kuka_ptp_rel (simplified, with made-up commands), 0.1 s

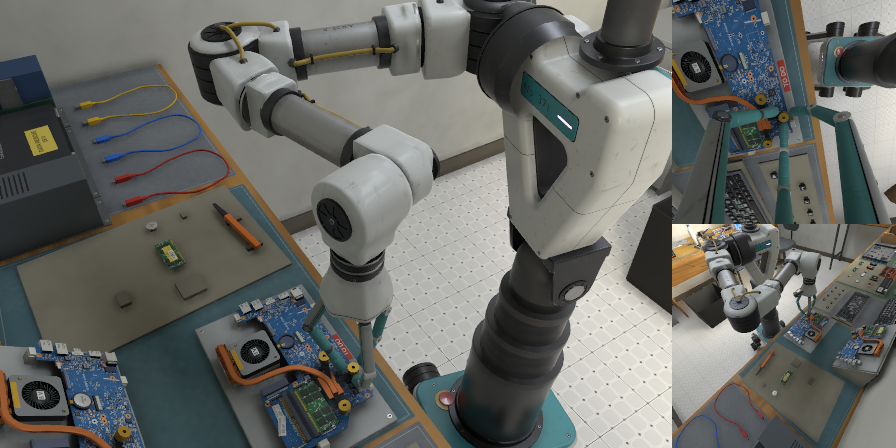R joints 91 15 -90 134 86 -92 -32, 353 86 42, 0 0 -100, -86 50 0, 21, tips 0 -16 199, 15 8 199, -15 8 200. Torso joints 269. Base. Camera 492 487 694, -20 -71 -68, -96 28 0

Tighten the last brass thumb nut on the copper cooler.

PTP_REL {A1 0.29, A2 0.01, A3 -0.20, A4 -0.03, A5 0.14, A6 0.26, A7 -12.56}
GRIP(20.6)
